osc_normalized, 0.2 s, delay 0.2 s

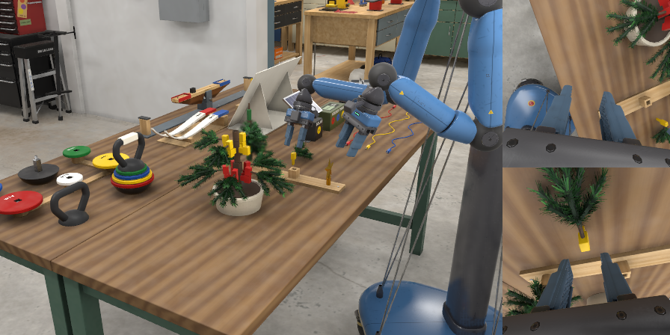R 494 -255 84, 25 38 -89, -84 55 0, 40. L 381 162 223, 37 -7 -93, 49 -84 25, 40. Base. Camera 663 1576 763, -1 -92 -39, -100 1 -1

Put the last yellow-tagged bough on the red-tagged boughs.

[0.000, 0.000, 0.000, 0.000, 0.000, 0.000, 0.15, 0.000, 0.000, 0.000, 0.000, 0.000, 0.000, 0.15, 0.000, 0.000, 0.000]
